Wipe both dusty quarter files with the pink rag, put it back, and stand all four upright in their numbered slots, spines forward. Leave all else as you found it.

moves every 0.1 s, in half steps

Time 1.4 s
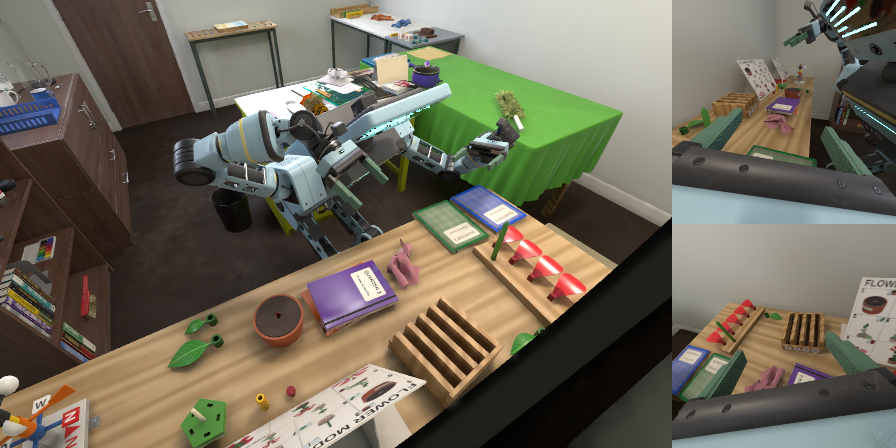C543 R515611391569550448443494418110e403604420 L601641466426507433435521573110e618698543

hold
R500496500 L500496500
R499490501e500494494 L499490501e501486507
R499480501e499486490 L499480501e500472516
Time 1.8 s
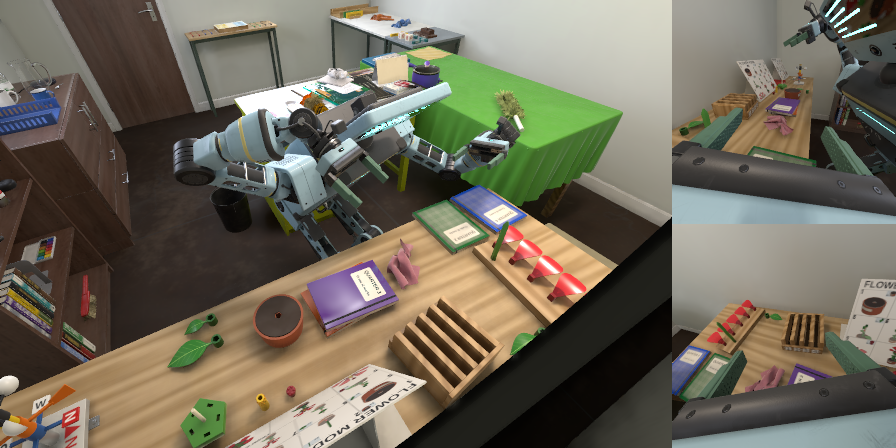C543 R515609391569550448443494418110e403604420 L601639466426507433435521573110e618697543

R499472501e499476490 L499472501e498462515
R499464501e498466494 L499466501e496456514
R499458501e499458499 L500458500499500499500e496448511
R499450501499500499500e499454501 L500450500e499444508
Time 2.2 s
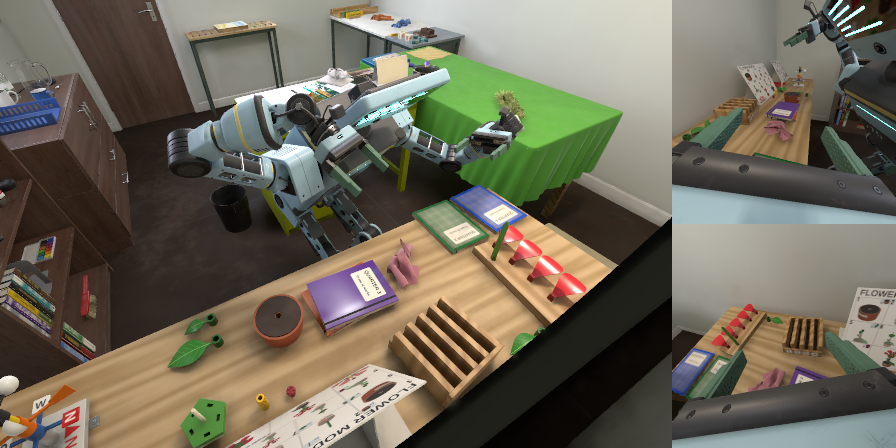C543 R515600391569550448443494418110e403597419 L600631466426507433436522573110e618687546

R500450500e499454501 L500448500e500444506
R500454500e501454501 L500454500e497448505
R500458500e499456501 L500458500e495452507
R500458500e499456501 L500460500e495454507
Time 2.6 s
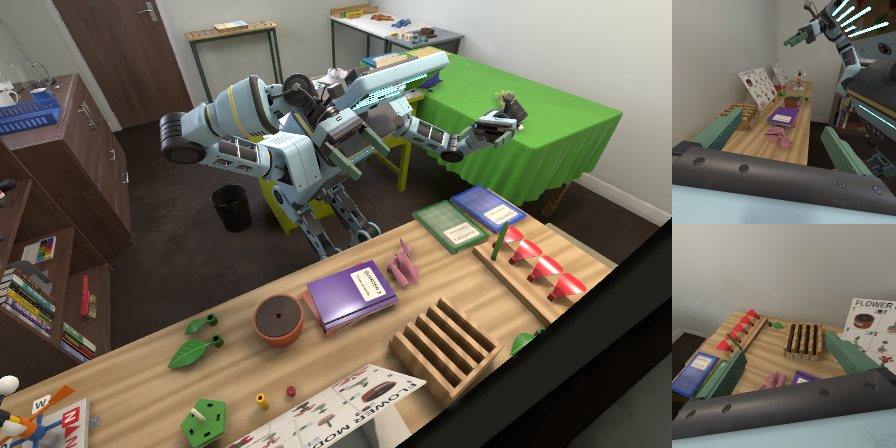C543 R515590392569550447443494418110e403587419 L600620466426507433435522573110e617675547

R500458500e500456503 L500460500e496454504
R500458500e500456503 L500458500e497454503
R500458500e500456503 L500456500e497452503
R500456500e500456503 L500456500e497452503
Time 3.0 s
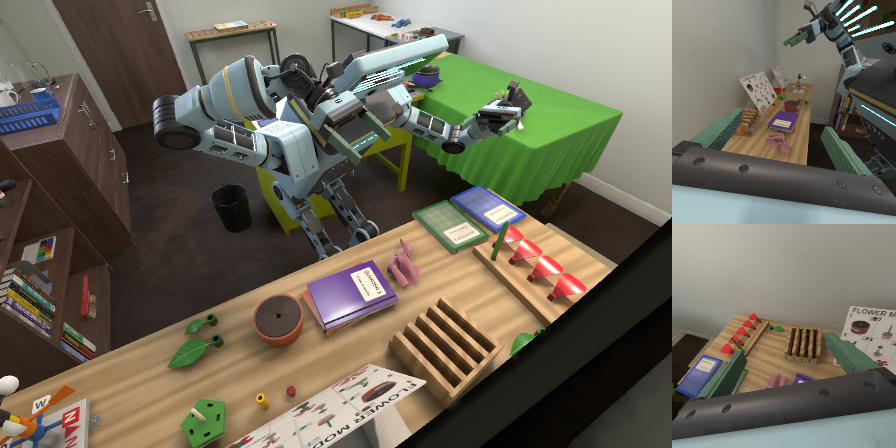C543 R515581392569550448443494418110e403577420 L600611466426507433435522573110e617665548

R501458499e500456503 L500458500e497454503
R501458499e500458503 L500458500e497456503
R500460500e500458503 L501460499e499456501
R500462500e499460501 L500462500e497458503
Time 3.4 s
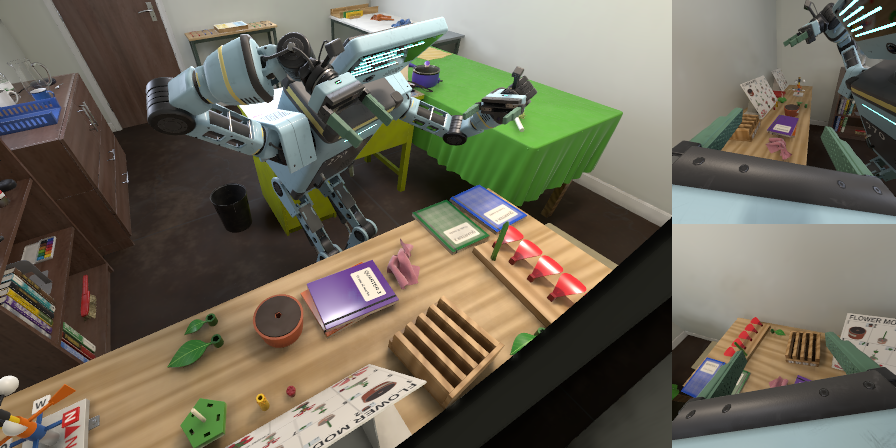C543 R515572391569550448443494418110e403568420 L601602466426507433435522573110e616655548

R500458500e500458503 L500460500e497456503
R500456500e500458503 L500456500e499454501
R500458500e500458503 L500458500e499454501
R500460500e499460501 L500460500e497456503
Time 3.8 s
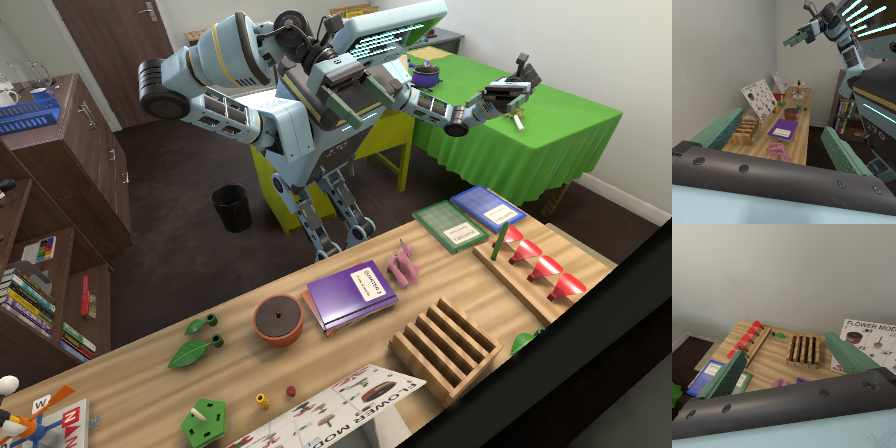C543 R515562391569550448443494418110e403559421 L600593466426507433435522573110e616646549

R500458500e500458503 L500458500e497454503
R499456501e498456504 L500454500e497452500
R499458501e498456504 L500458500e496454501
R500456500e498456504 L499458499e496454501
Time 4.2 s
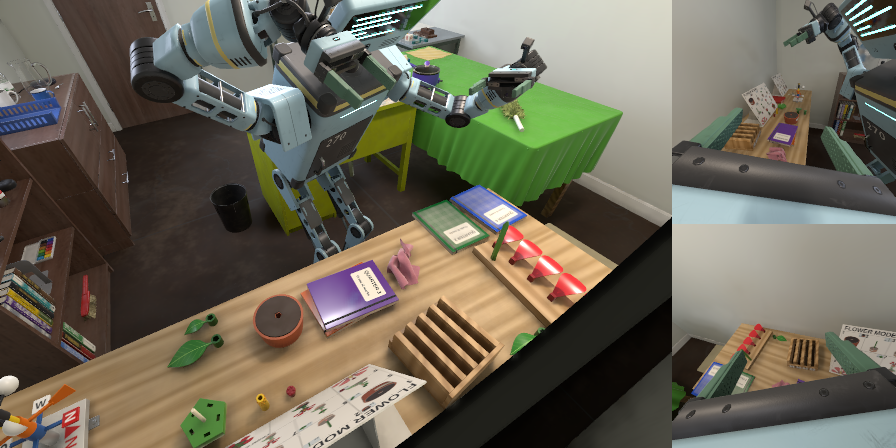C543 R515553392569550448443494418110e403549422 L600583466426507433435522573110e615636549

R500458500e498456504 L500460500e494454502
R500458500e498454504 L500458500e494452502
R500462500e498454504 L500462500e493454504
R501466499e498454504 L500466500e491456505
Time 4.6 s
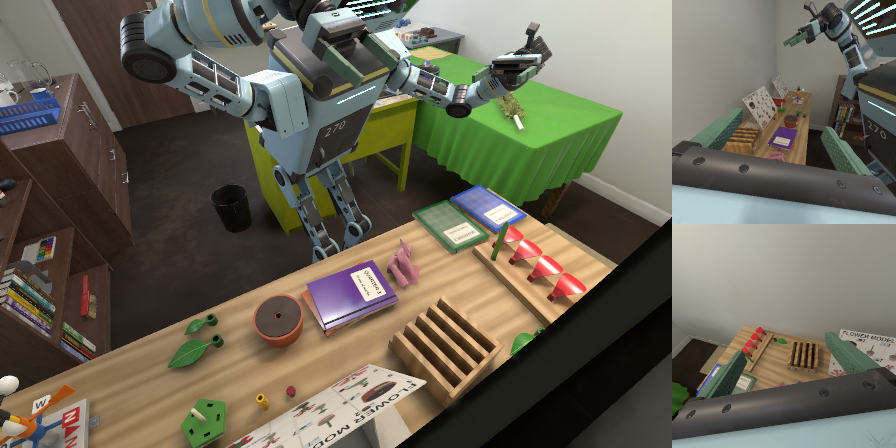C543 R515544392569550448443494418110e402539422 L600575466426507433435522573110e614626550

R500474497e497454503 L501474499e488458508
R503482497e499464501 L501482499e490468506
R503492497501500501500e501482499 L501494499501500501500e494484502
R503504497
